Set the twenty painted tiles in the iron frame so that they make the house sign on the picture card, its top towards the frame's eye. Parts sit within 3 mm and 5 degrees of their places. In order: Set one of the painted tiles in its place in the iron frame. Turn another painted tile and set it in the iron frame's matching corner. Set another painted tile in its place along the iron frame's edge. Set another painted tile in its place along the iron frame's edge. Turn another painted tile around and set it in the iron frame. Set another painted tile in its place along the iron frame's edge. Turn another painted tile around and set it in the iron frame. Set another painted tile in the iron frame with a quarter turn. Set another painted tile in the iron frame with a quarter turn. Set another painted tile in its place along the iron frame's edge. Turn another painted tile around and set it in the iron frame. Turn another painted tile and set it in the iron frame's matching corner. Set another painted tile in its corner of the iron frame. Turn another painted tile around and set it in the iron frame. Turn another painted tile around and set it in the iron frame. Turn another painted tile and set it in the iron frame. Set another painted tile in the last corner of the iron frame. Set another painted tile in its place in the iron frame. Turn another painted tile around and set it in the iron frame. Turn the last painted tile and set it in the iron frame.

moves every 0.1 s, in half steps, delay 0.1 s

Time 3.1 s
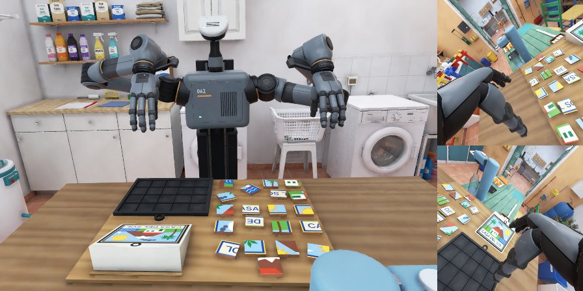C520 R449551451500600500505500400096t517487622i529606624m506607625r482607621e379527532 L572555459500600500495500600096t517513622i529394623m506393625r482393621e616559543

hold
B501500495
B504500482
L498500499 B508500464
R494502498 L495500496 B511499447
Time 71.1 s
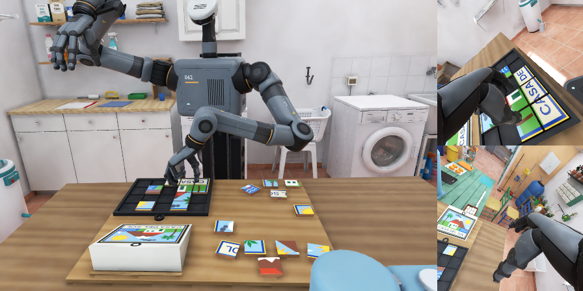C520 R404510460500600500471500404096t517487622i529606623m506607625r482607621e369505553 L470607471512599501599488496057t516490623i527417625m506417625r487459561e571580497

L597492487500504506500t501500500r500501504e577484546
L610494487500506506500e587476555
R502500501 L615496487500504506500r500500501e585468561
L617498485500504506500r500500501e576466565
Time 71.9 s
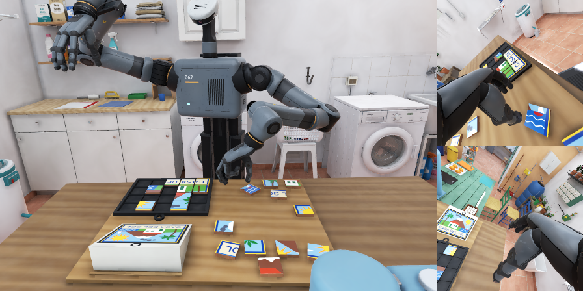C520 R404510460500600500471500404096t517487622i529606623m506607625r482607621e369505553 L517606466504600500599496489057t517490623i527416625m506417625r487460567e601568523

L605508486502504504500
L591510487502504504500
L572514491
L552514492500500500500
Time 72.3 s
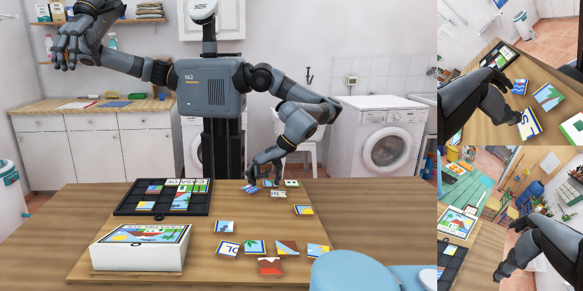C520 R404510460500600500471500404096t517487622i529606623m506607625r482607621e369505553 L538608463500600501599500486057t517490623i527416625m506417625r487460567e605566532

L532516497500500500500
L517516499
L507512498
R501500498 L503508500500500500500
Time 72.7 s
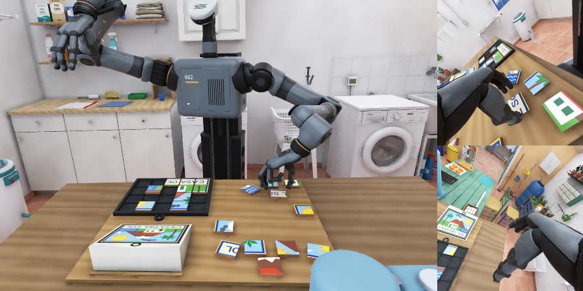C520 R404510460500600500471500404096t517487622i529606623m506607625r482607621e369505553 L544611462500600501599500485057t517490623i527416625m506417625r487460567e605566534

hold
hold
hold
L503514497
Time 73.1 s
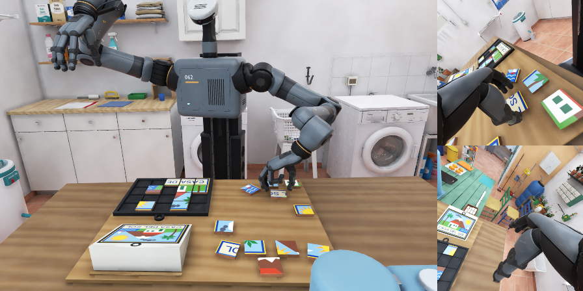C520 R404510460500600500471500404096t517487622i529606623m506607625r482607621e369505553 L544612462499600501599501485057t517490623i527416625m506417625r487460567e605567534

L502526494500502500500t500499500
L501526496t500495500i500502500m500502499r500500499
L501520498t500497500m500502500r500499500
L502512501t500495500i500505500m500505500r500500501
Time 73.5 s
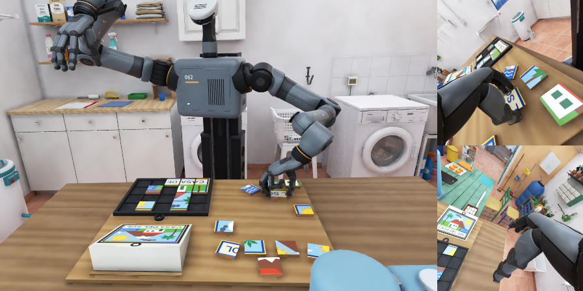C520 R404510460500600500471500404096t517487622i529606623m506607625r482607621e369505553 L544617461499600501599501485053t517487623i527418625m506418624r487460566e604568534

L500508503t499495500i500505500m500505500r500500501
R500500500 L499508502500500500500i500505500m500505500
L500506500i500504500m500504500
R500500497 L500492500t500499500i500500501m500500501
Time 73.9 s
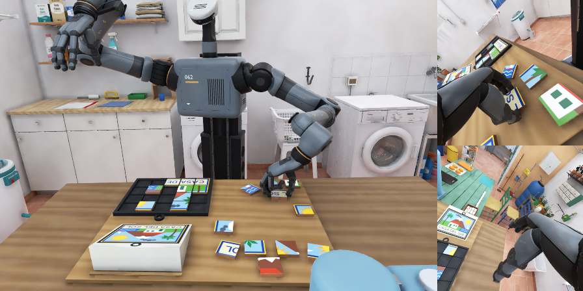C520 R404510460500600500471500404096t517487622i529606623m506607625r482607621e369505553 L544617462500600500599500485048t516487624i526422625m506423625r487460567e604568534

L497478500t501496500i500501500m500501500r500500499
L485462502t501492499i500503499m500504498r500500497
L468458509i500504499m500504498
L446468513500498497500t500491499i500505499m500505499r500500497
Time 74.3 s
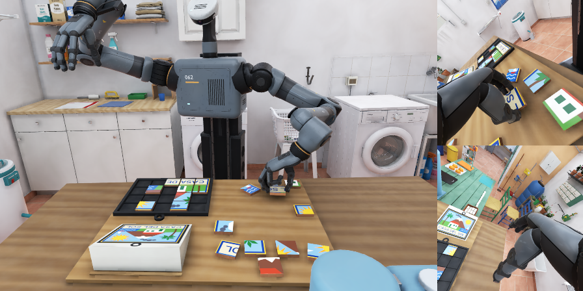C520 R404510460500600500471500404096t517487622i529606623m506607625r482607621e369505553 L541610462500600501599500485046t517486623i526423624m506423624r487460565e605567533

L426480517r500500497
L404488522500498497500r500500497
L388492524500498497500i500504500r500500497
L383492527498496496500
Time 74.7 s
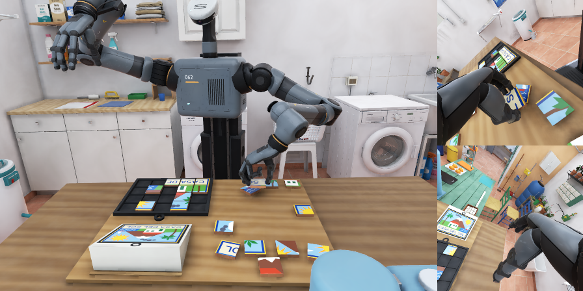C520 R404510460500600500471500404096t517487622i529606623m506607625r482607621e369505553 L522607467503600501599497486046t516486623i526423624m506423624r487460561e602568525

R500500500 L381492529498496496500r500500497
L380494530500496497500
L380496530500496497500
L381496529500498497500r500499498
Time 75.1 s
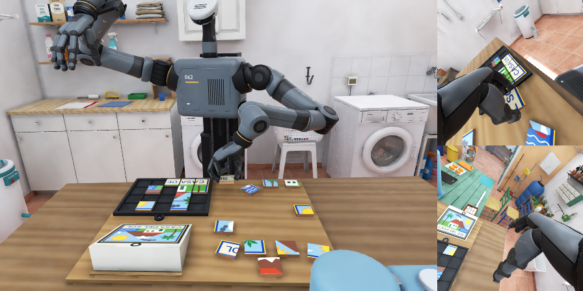C520 R404510460500600500471500404096t517487622i529606623m506607625r482607621e369505553 L493606474507600500599493490046t516485623i526423625m506423624r487460558e592573511

L380498528500498497500
L380500528498496496500
L381500529r500498499e398534450
L381502529500496497500e392530459
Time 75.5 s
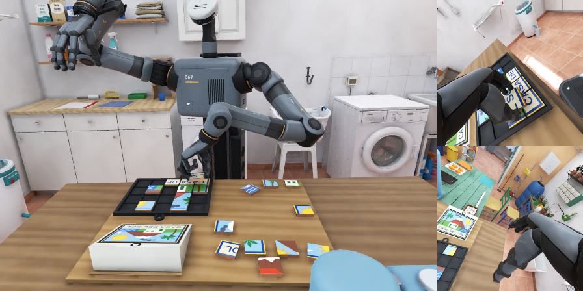C520 R404510460500600500471500404096t517487622i529606623m506607625r482607621e369505553 L471606479510600500599490492046t516485623i526423625m506423624r487458557e572580498

L384504529498496496500
L394506527
L408506523498498499500
L429508517
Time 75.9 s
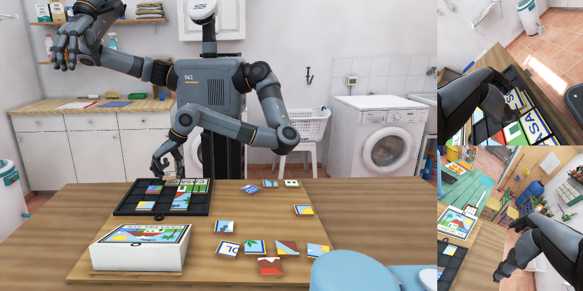C520 R404510460500600500471500404096t517487622i529606623m506607625r482607621e369505553 L448607484513599500599487494046t516485623i526423625m506423624r486457556e550583491

L447510512500498500500
L468512506500498500500
L483512504
L495508503
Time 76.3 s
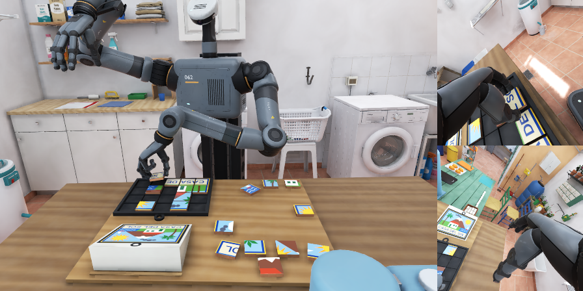C520 R404510460500600500471500404096t517487622i529606623m506607625r482607621e369505553 L440609486513599500599487495046t516485623i526423625m506423624r486457556e543583491

hold
L500500500
hold
hold
R499500502
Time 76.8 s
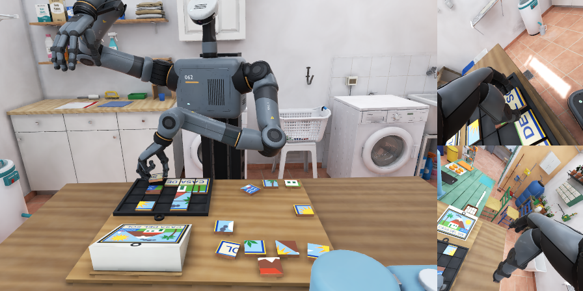C520 R404510460500600500471500404096t517487622i529606623m506607625r482607621e369505553 L440609486513599500599487495046t516485623i526423625m506423624r486457556e543583491

hold
hold
L500506500
L501514498
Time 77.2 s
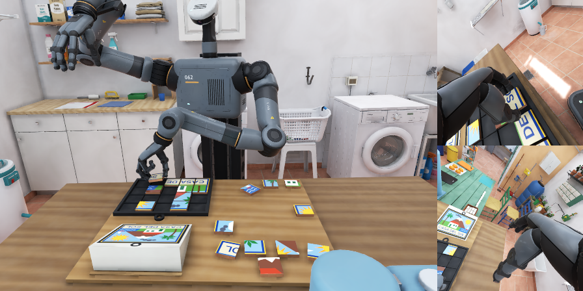C520 R404510460500600500471500404096t517487622i529606623m506607625r482607621e369505553 L440610486513599500599487495046t516485623i526423625m506423624r486457556e543584491

L501516498
L501516498t501494500i500503500m500503500
L500512500t500498500i500501500m500501500
L502508501t500501500i500499500m500499500
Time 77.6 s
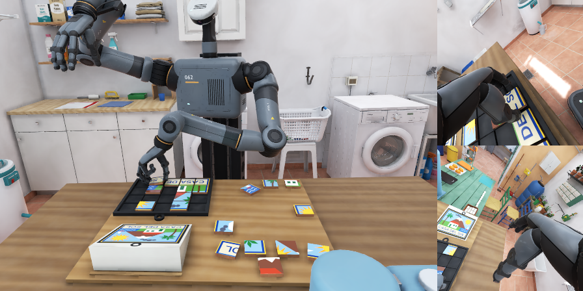C520 R404510460500600500471500404096t517487622i529606623m506607625r482607621e369505553 L440613486513599500599487495047t516486624i526423625m506423625r486457556e543584492

Lt500501500i500499500
L500498500t500502500i500498500m500498500
R503500500 L501482498t500502500i500497500m500497500
L503466500501502498500t500503500i500495500m500495500r500501503
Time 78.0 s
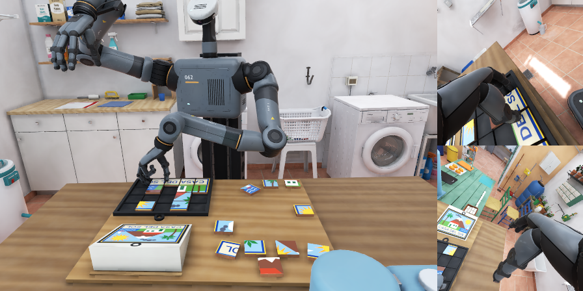C520 R404510460500600500471500404096t517487622i529606623m506607625r482607621e369505553 L440612486513599500599487495051t516488624i527420625m506420625r486457556e543584492

L516468500500506500500r500501505
L531480498500512500500r500501505
L556488496502520501500r500501505
L578490496500530503500r500501505
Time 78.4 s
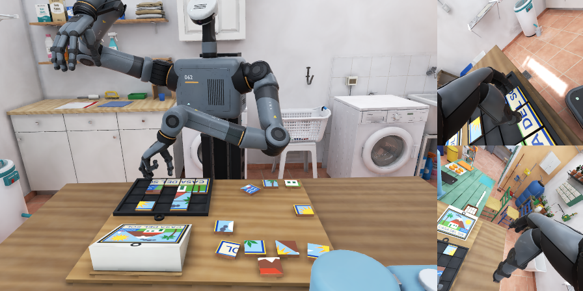C520 R404510460500600500471500404096t517487622i529606623m506607625r482607621e369505553 L447607485513599499598487486057t516490624i527417625m506417625r487458562e549582490

L597492495500538503500r500501504
L614494494502544504500r500501503
L622496495503546503500e599478526
L623496494503546503500
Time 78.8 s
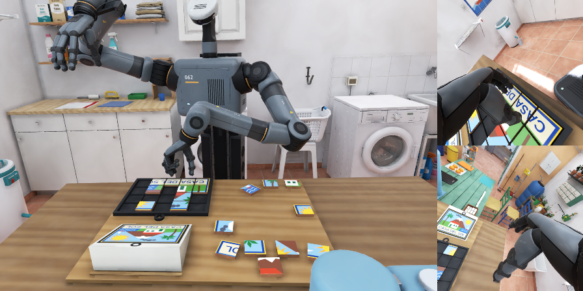C520 R405510460500600500471500404096t517487622i529606623m506607625r482607621e369505553 L470606484509600495590490457057t516490624i527417625m506417625r487460566e569578494

L620496494503546503500
R497500500 L620498494503548503500
L621500492504548501500
L621500492504548501500
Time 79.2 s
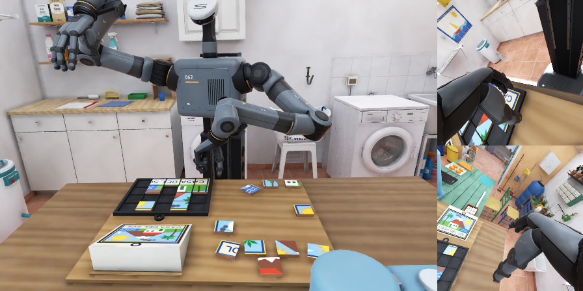C520 R404510460500600500471500404096t517487622i529606623m506607625r482607621e369505553 L499606483504600495566493425057t516490624i527417625m506417625r487460566e587570502

L623502494504546501500
L623504494504546501500e551460539
L623504494504548501500
L621504492504548501500e544438528
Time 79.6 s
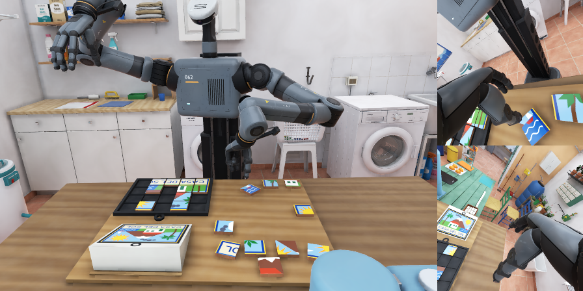C520 R404510460500600500471500404096t517487622i529606623m506607625r482607621e369505553 L522606482501600496540496408057t516490624i527417625m506417625r487460566e599560510

R500500500 L624506492504546498500e541420523
L621508492504546498500e535408520
L610508493504542498500e525420520
L596508494504536498500e515442516
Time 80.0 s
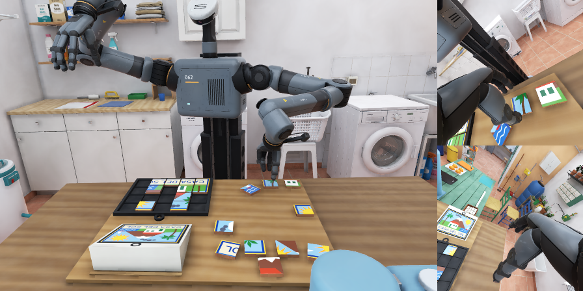C520 R404510460500600500471500404096t517487622i529606623m506607625r482607621e369505553 L549608480499600500504500400057t516490624i527417625m506417625r487460566e606543515

L573510495501530498500
L555512498501522498500
L535512499501514498500
L520512499
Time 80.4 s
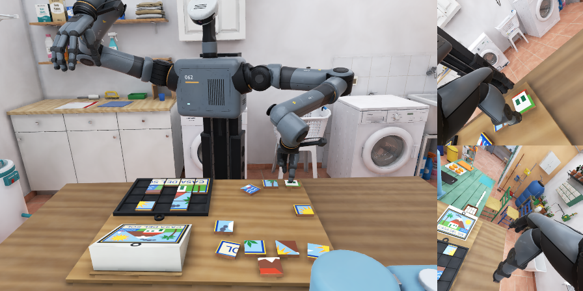C520 R404510460500600500471500404096t517487622i529606623m506607625r482607621e369505553 L559610480499600501490501400057t516490624i527417625m506417625r487460566e608537518

L508510499
L503506500
L500504500
hold
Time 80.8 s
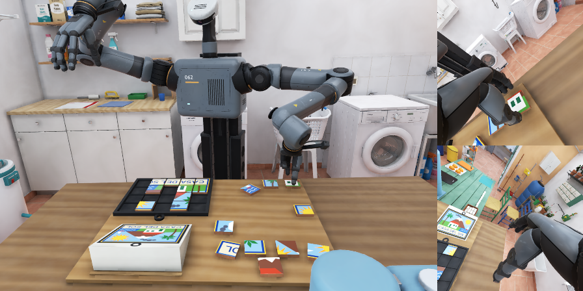C520 R404510460500600500471500404096t517487622i529606623m506607625r482607621e369505553 L560612480500600501490501401057t516490624i527417625m506417625r487460566e608537518

hold
hold
L500512500498502499500
L501526498500504497500t501498500i500502500m500502500
L501528498t501496500
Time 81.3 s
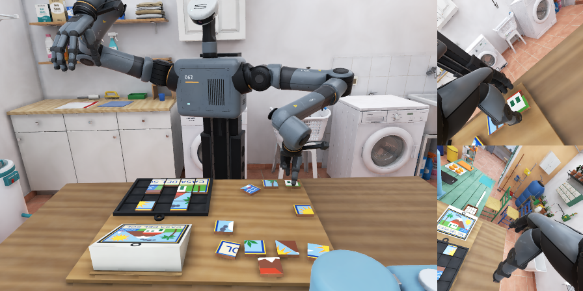C520 R404510460500600500471500404096t517487622i529606623m506607625r482607621e369505553 L560614480501600500489501401057t516490624i527417625m506417625r487460566e608540518

L501520498t500498500m500502500
L502512501t500495500i500505500m500505500
L502506501m500505500
Lt500495500i500505500m500505500
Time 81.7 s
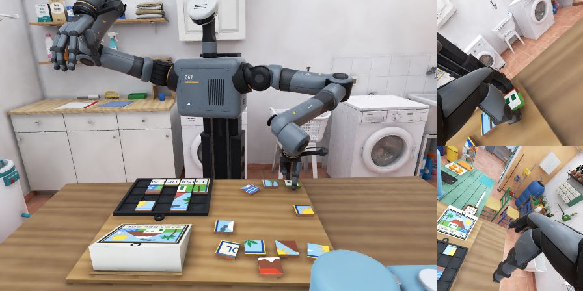C520 R404510460500600500471500404096t517487622i529606623m506607625r482607621e369505553 L560617480501600501488501401050t517487624i526421625m506420625r487460566e607542517

R501500498 L500504500m500505500
L498492499t500498500i500501500m500501500
L497476497500498500500t500494499i500503499m500501499r500500498
L483462495500488500500t501492499i500504499m500502499r500500497
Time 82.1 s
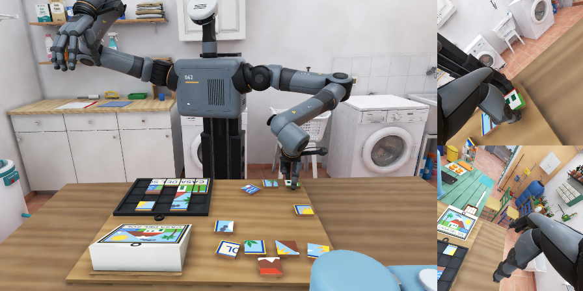C520 R404510460500600500471500404096t517487622i529606623m506607625r482607621e369505553 L560616479501600501488501401048t517487624i526422625m506422625r487460566e608541517

L463458494499474502500
L438468486497458500500t501492500i500505500m500504500r500500497
L418482478497442500500r500500497
L396490475499426502500r500500497
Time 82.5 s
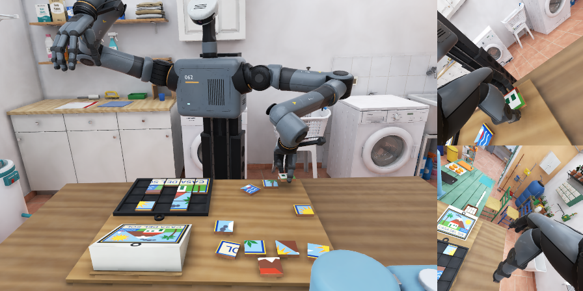C520 R404510460500600500471500404096t517487622i529606623m506607625r482607621e369505553 L550608477501600499512499401046t517485624i526423625m506422625r487460563e606543515

L381492475497414500500
R500500500 L377492477497408497500r500500497
L377492480497406497500
L380492482496406499500
